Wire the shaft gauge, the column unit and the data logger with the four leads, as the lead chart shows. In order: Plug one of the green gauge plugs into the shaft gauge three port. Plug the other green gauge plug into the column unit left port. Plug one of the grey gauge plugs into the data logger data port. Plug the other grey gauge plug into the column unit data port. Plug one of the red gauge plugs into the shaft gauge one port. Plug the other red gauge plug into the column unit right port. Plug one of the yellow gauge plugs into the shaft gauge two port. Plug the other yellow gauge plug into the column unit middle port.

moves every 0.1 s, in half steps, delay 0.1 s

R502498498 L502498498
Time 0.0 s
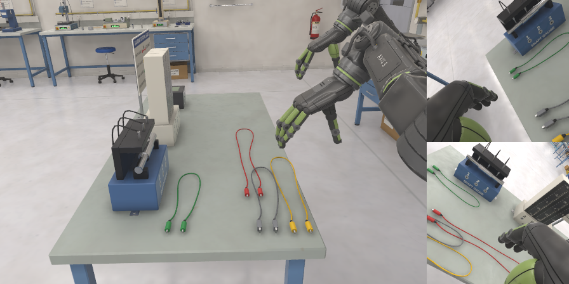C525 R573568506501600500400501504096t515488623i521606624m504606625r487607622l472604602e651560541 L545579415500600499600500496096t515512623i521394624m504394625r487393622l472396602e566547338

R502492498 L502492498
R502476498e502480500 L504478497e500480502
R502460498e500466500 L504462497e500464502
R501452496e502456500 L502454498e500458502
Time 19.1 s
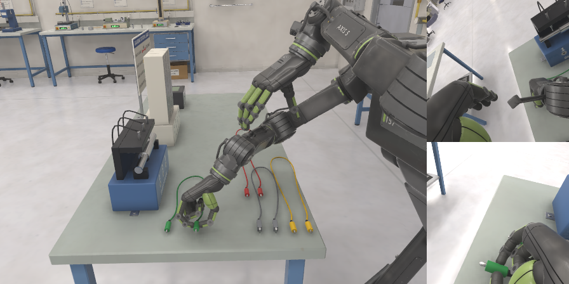C525 R483640418498589455400502508001t518535606i519558607m506545562r490543556l478542551e545608504 L524569417501600499598499521096t515512623i521394624m504394625r487393622l472396602e564535349

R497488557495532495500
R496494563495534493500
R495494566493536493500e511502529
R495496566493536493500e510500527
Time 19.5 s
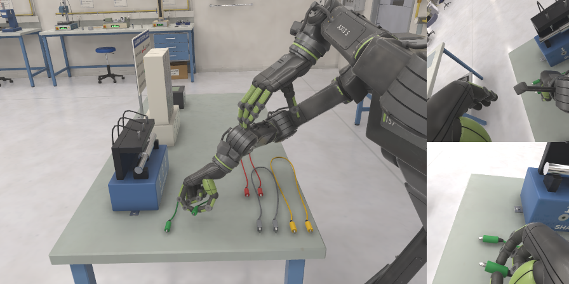C525 R482637429491588453405506530001t518535606i519559607m506545562r490543556l478542551e548609509 L525569418501600499598499521096t515512623i521394624m504394625r487393622l472396602e564535349

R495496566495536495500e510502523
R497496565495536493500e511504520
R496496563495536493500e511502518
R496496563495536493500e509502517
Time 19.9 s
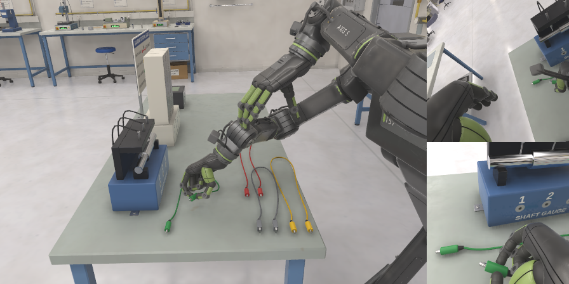C525 R480636444482586452417513554001t518535606i519559607m506545562r490543556l478542551e550610515 L524569418501600499598499521096t515512623i521394624m504394625r487393622l472396602e564536349

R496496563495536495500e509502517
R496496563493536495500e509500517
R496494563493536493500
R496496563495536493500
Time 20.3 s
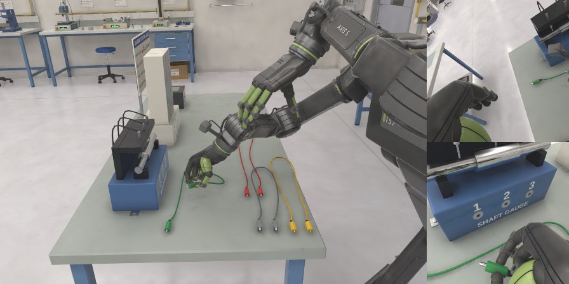C525 R478636458473585454436519574001t518535606i519559607m506545562r490543556l478542551e553610520 L524569418501600499598499521096t515512623i521394624m504394625r487393622l472396602e564535349

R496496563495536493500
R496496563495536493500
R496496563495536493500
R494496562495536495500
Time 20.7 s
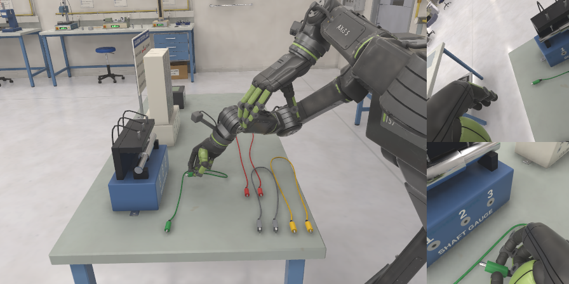C525 R477635473465584459459526587001t518535606i519558607m506545562r490543556l478542551e554610522 L524569418501600499598499521096t515512623i521394624m504394625r487393622l472396602e564535349

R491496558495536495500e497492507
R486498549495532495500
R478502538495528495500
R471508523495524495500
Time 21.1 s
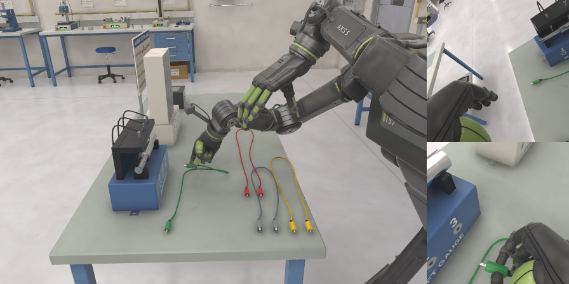C525 R474635486459584465484531594001t518535606i519558607m506545562r490543556l478542551e554609524 L524569418501600499598499521096t515512623i521394624m504394625r487393622l472396602e564535349

R467510509497518496500
R474508500500510498500
R483504497500506500500
hold
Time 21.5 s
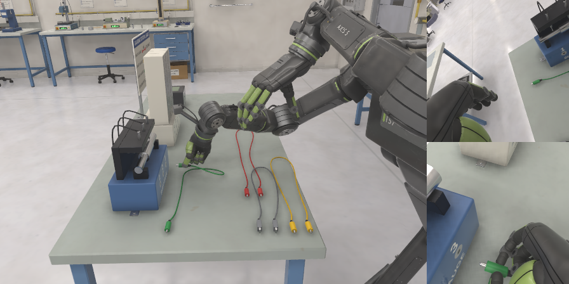C525 R467638489457585469498534594001t518535606i519559607m506545562r490543556l478542551e550608519 L524569418501600499598499521096t515512623i521394624m504394625r487393622l472396602e564535349

hold
R504498499
R502498500
hold
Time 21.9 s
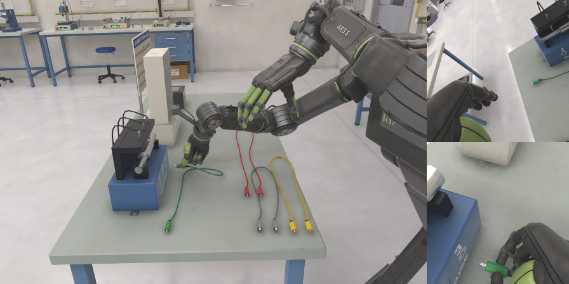C525 R466638489456585469499534594001t518535606i519559607m506545562r490543556l478542551e550608518 L525569418501600499598499521096t515512623i521394624m504394625r487393622l472396602e564535349

R496494499500502500500
R490492500500502498500
R482490501500502498500
R478488502500502498500t502505498
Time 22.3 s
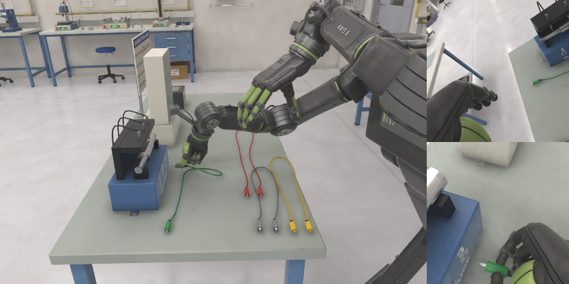C525 R464638490456585470501534594001t518535606i519559607m506545562r490543556l478542551e549607517 L524569418501600499598499521096t515512623i521394624m504394625r487393622l472396602e564535349

R480490501
R486494498500502500500
R491496497
R494496499
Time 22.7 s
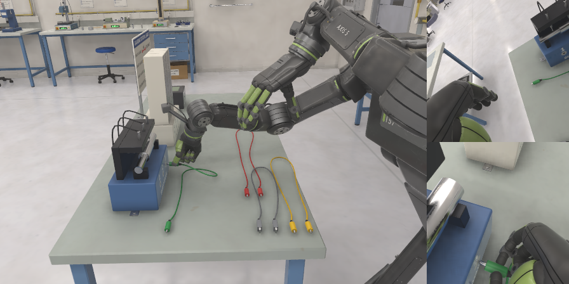C525 R460637490457585470502534594002t519535606i519558607m506545562r490543556l478542551e546605514 L524569418501600499598499521096t515512623i521394624m504394625r487393622l472396602e564535349

R496496499
Rt501507497i501494497
R498498498t501508496i501493497
Rt501509495i501491496
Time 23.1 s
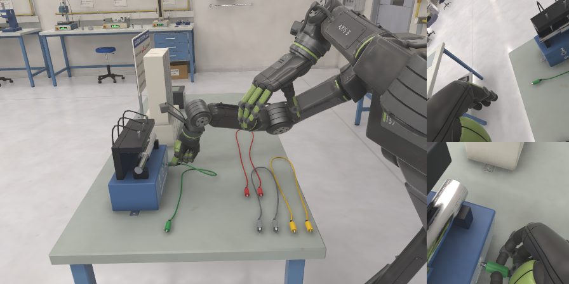C525 R459637490457585470503534594001t518535606i519559607m506545562r490543556l478542551e545604513 L525568418501600499598500521096t515512623i521394624m504394625r487393622l472396602e564535349

Rt502511495i502490495
Rt502512494i502489494
R498496498t503515492i503486492
R493496497500502500500t504522486i505480486m500500501l501500501
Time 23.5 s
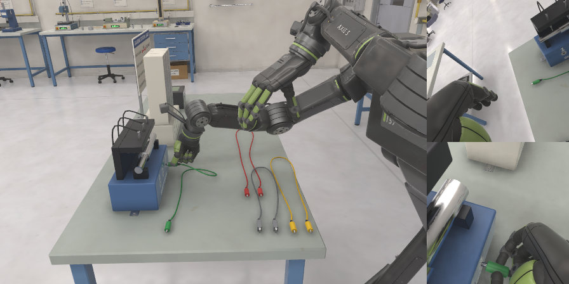C525 R459637490457585470502534594001t518535605i518559607m506545562r490543556l478542551e545604513 L525569418501600499598499521096t515512623i521394624m504394625r487393622l472396602e564535349

R489494496500504500500t504523485i505479485
R487494496500506502500t504524484i505478484
R488492498500508502500
R488492498500510502500m500500499
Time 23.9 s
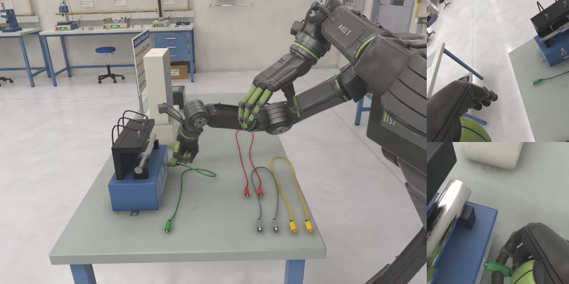C525 R458637490456585472505534594000t517536605i518559607m506545563r490543556l478542551e544603511 L525568418501600499598500521096t515512623i521394624m504394625r487393622l472396602e564535349

R485492496500510502500
R485492496500510502500
R486492498498510502500
R486492498498506502500
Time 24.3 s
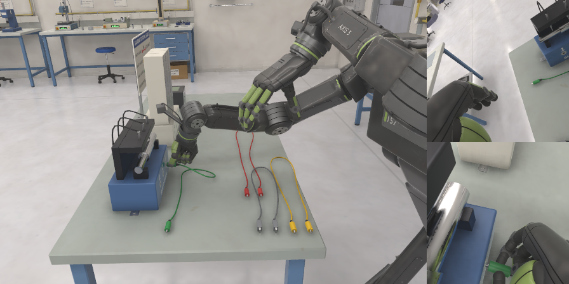C525 R457637490454586475512533593000t515537605i518559608m506545562r490543556l478542551e542603508 L525568418501600499598500521096t515512623i521394624m504394625r487393622l472396602e564536349

R484492499500504502500
hold
R484492499t506522485
hold
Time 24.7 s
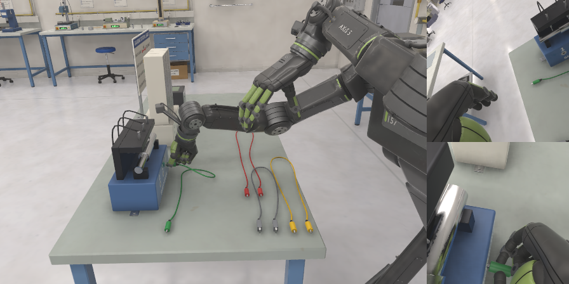C525 R456636490453586477516533593000t514537605i518559608m506545562r490543556l478542551e542602507 L525568418501600499598500521096t515512623i521394624m504394625r487393622l472396602e564536349

hold
hold
hold
hold
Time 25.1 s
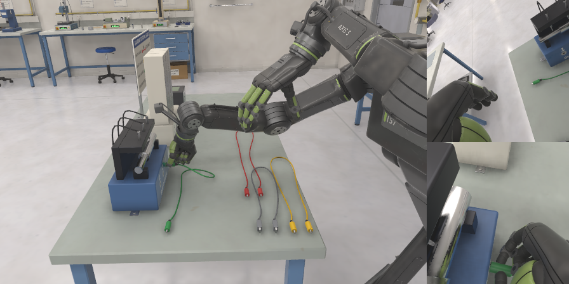C525 R455636490453585477516534593000t513538605i518560608m506545562r490543556l478542551e541602506 L525569418501600499598499521096t515512623i521394624m504394625r487393622l472396602e564536349

R502496500
R504496499t506517490i504481488
R502496500t501506497i501493497
Rt500499500i500501500
